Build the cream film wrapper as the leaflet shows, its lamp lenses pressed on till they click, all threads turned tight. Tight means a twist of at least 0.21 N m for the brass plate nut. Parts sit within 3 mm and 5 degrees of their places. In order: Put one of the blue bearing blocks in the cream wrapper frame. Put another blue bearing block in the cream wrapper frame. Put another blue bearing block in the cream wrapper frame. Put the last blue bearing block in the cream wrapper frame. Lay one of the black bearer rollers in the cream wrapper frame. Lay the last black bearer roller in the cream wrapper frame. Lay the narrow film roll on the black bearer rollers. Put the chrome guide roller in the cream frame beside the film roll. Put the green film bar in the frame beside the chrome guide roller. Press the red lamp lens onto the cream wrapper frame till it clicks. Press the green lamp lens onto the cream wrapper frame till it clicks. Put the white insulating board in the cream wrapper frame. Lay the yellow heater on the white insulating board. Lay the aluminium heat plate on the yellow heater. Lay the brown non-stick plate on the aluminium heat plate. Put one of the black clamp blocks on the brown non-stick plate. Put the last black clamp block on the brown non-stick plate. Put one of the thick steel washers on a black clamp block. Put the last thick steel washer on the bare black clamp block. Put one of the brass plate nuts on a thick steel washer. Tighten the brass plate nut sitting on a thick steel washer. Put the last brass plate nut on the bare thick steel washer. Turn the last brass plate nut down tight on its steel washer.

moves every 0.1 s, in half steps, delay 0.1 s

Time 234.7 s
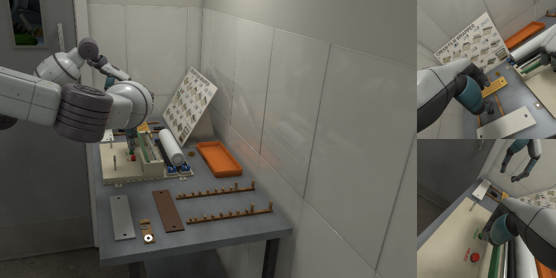C523 R432652585500600500470500596000t521549653i525564655m509555585e433572452 L410626642500600500405500470041t521472653i533411654m509411654e294632610

R501522498m500500496e499502502
Rt500504499i498496499m500501499
R498524499t500505499m500500502
R499522497t500509497i499492497m500500504
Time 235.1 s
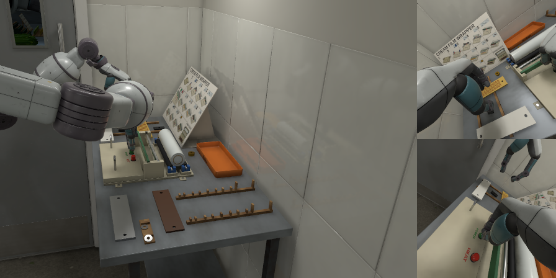C523 R432652585500600500471500596000t522549653i527563655m509555581e433571452 L409626642500600500405500470041t521472653i533411654m509411654e294632610

R503502502t502517494i502484494m500500501 L503502502
R503502502m500501498
Rm500500496
Rt502511496i502489496m500500497
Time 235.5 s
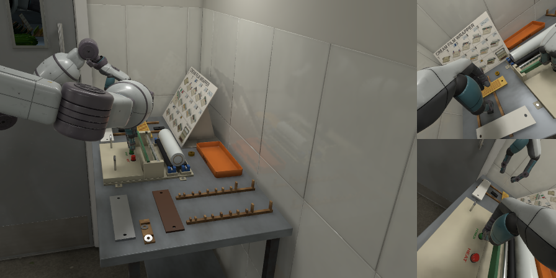C523 R432652585500600500470500596000t520550653i525563655m509555583e433571452 L410626642499600500405499470041t521472653i533411654m509411654e294633610

Rt502510497i502490497m500500499
Rt502513496i502487495m500500501
R501504498m500500501
R499502497t502504499i501497499m500500502
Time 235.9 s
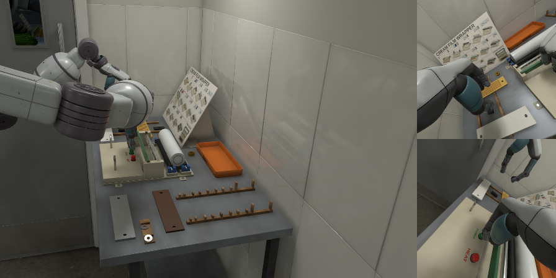C523 R432652585500600500470500596000t520549653i525563655m509555580e433571452 L410626642500600500405500470041t521472653i533411654m509411654e294632610

R499498497i500499500m500499504
R501498498m500499506
Ri500498499m500499505
R500500500t502513496i502489496m500500502
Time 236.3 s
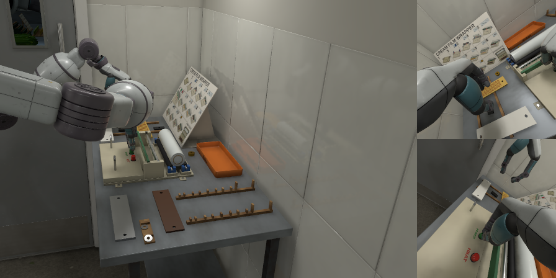C523 R432652585500600500470500596000t520548653i525564655m509554585e433571452 L410626642500600500405500470041t521472653i533411654m509411654e294632610

Rt503517494i503483494m500501497
Ri503484494m500500496 L497504501t500502500i500498500m500498500
Rt503510496i502491496m500499499 L483520506t500506500i500495500m500495500
Rt502497499i499505499m500499505 L465540512t500509500i500492500m500492500
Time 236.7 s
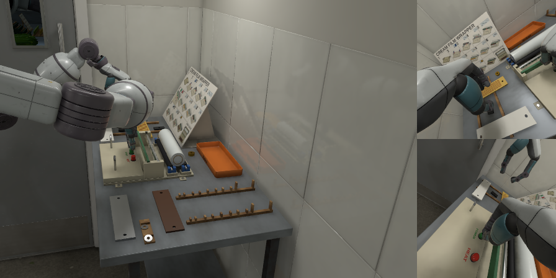C523 R432652585500600500470500596000t520550653i526563655m509555584e433571452 L410626643500600500405500470041t521473653i533411654m509411654e294632610

Rt501487501i497516501m500501508 L449556519t501511500i500490500m500490500
Rt501485501i497519501m500501507 L440566523t501510500i500490500m500490500
Ri498512501 L441568521
R500496500t500495500 L447564520t500503500
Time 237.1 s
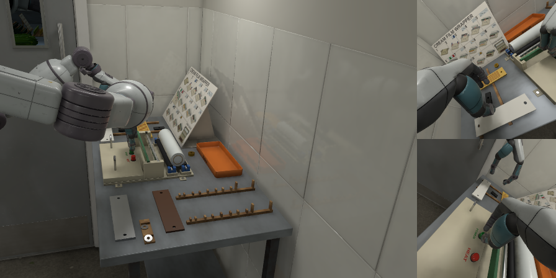C523 R432652585500600500470500596006t521540653i524577655m509554591e433571452 L400637646500600500405500470064t521484653i533400654m509400654e282635605

R501470498i500500499 L458548517
R502444497t500501500i500499499 L471532511
R507446476500510500500t500497500i500503500e514458469 L485516505
R513470454500520500500t500494500i499506500
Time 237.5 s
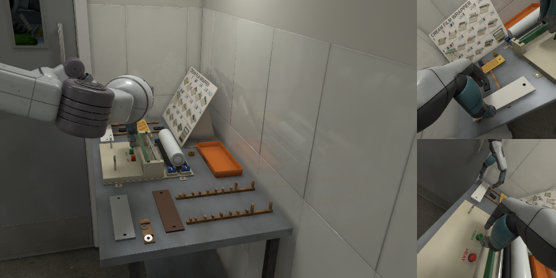C523 R432645584500600500471500596012t521535653i523580655m509554593e435568450 L390648650500600500405500470070t521487653i533397654m509397654e271637601

R520486442500528500500t500492500i499507500
R518494441500534500500t500495500
R519492439500538500500
R519492435500538500500e501484427
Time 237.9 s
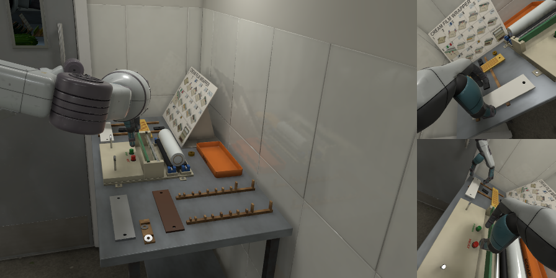C523 R436641573500600500491500600022t521528653i522587655m509554593e437561437 L390649650500600500405500470070t521487653i533397654m509397654e270637600

R521494431500538500500e497490426 L500500500500502500500
R522494430500538500500e491500428
R522494430500536500500e488504428 L500500500
R522496430500536500500e486508432
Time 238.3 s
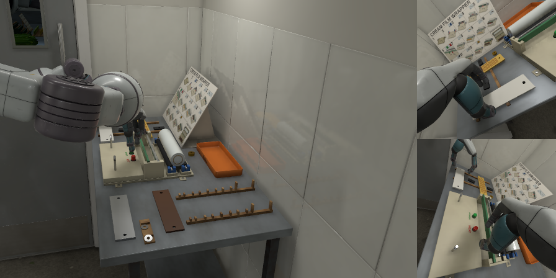C523 R440639558501600500520500598023t521528653i522588655m509554593e436559421 L390649650500600500404500471070t521487653i533397654m509397654e270637601

R522494430500538500500e484510435
R521492431500538500500e482508439
R521494431500538500500e480508442
R522496430498536499500
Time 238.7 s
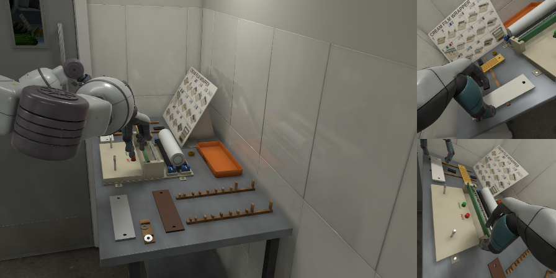C523 R445637543500600501547499589023t521528653i522588655m509554593e432561406 L390649650500600499404500471070t521487653i533397654m509397654e270637601

R522494430497536501500
R521494431499538502500
R521494431500538500500e482502455
R521494431498536499500e483498458
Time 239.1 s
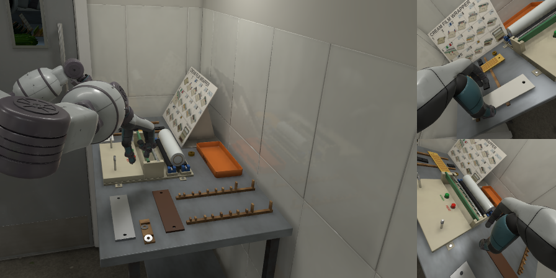C523 R450636528500600500570500572023t521528653i522588655m509554593e428563394 L389649650500600499404500471070t521487653i533397654m509397654e270637601

R521496431498536499500e481498461
R521494431498538499500e482498464
R520496433497536501500e484498468
R521496436497534501500e485500470
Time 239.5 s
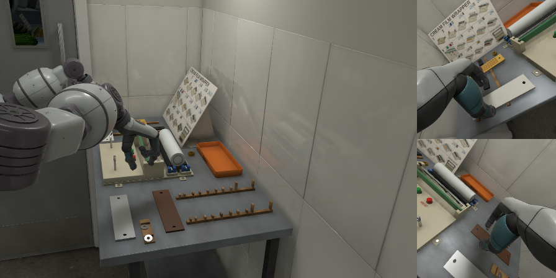C523 R455634512500600501587499549023t521528653i522588655m509554593e423563384 L390649650500600500404500471070t521487653i533397654m509397654e270637601

R517494452498526499500e488498477
R509498468498516499500e494498487
R504500486498508499500
R502500497
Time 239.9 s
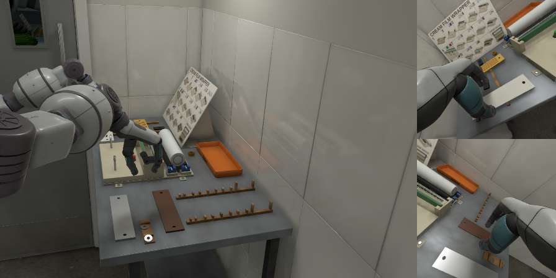C523 R458633501501600500595499531023t521528653i522588655m509554593e420563378 L389649650500600500404500471070t521487653i533397654m509397654e270637601

hold
R500502500499500502500
hold
hold
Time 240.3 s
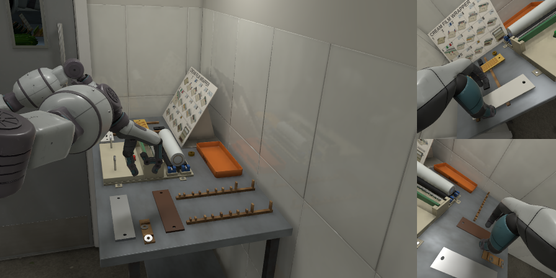C523 R459634501500600500595500530023t521528653i522588655m509554593e420563378 L390649650500600500404500471070t521487653i533397654m509397654e270637601

L498524499e498508483
L497546498
L498550496
R500500500 L500540500
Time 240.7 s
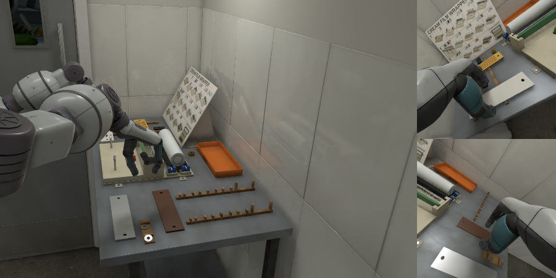C523 R459633501500600500595500530023t521528653i522588655m509554593e420562379 L389654650500600499404499471070t521487653i533397654m509397654e270638598

L500534500
L500528500
L501516498
L500506500
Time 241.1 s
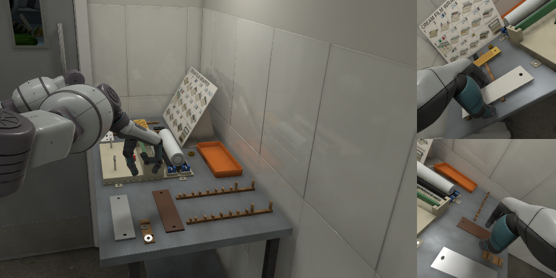C523 R459633501500600500595500530023t521528653i522588655m509554593e420562379 L389662650500600499404499471070t521487653i533397654m509397654e269639595

hold
Lt500497500i500502500m500501500
Lt500494500i500506500m500505500
Lt500494500
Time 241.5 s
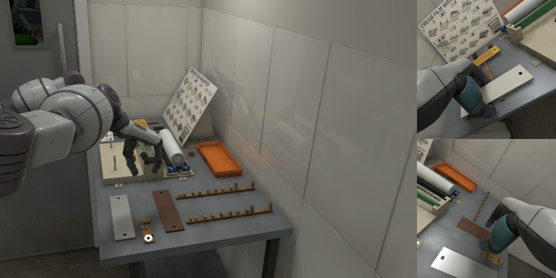C523 R459633501500600500595500530023t521528653i522588655m509554593e420562379 L389662650500600500404500471068t522486653i533398654m509397654e268639595

Lt500495500i500505500m500505500
Lt500496500i500505500m500505500
Lt500497500m500505500
Lt500497500i500504500m500505500
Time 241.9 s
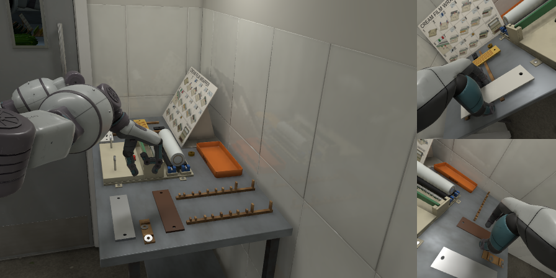C523 R459633501500600500595500530023t521528653i522588655m509554593e420562379 L389662650500600500404500471055t522480653i533405654m509404654e268639595

Lt500501500i500499500m500505500
Lt500492499i500503500m500503499
Lt501481497i500507499m500506498
Lt502473495i499512498m500510497
Lm500511497
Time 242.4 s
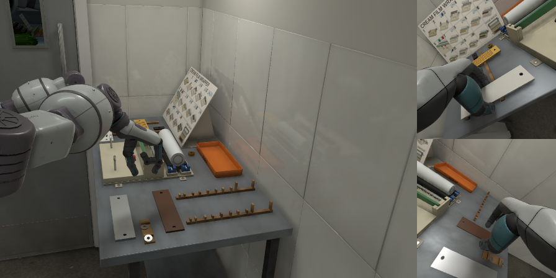C523 R459633501500600500595500530023t521528653i522588655m509554593e420562379 L389662650500600500404500471052t522478653i533406654m509406654e268639595

Lt502475495i499514498m500513497
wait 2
L500468500t502474495i499513498
L501436498
L502410497e517486531
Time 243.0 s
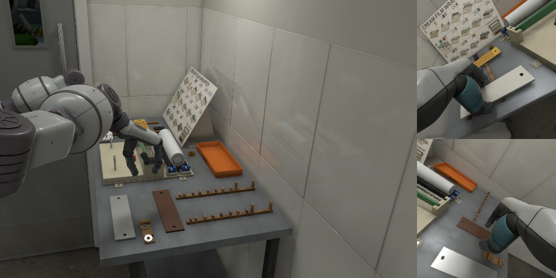C523 R459633501500600500595500530023t521528653i522588655m509554593e420563379 L389658650500600500404500471050t522477653i534407654m509407654e269639596

L503406488e521486531
L513418461e525492521
L525442433e529502503
L532472414e529514487
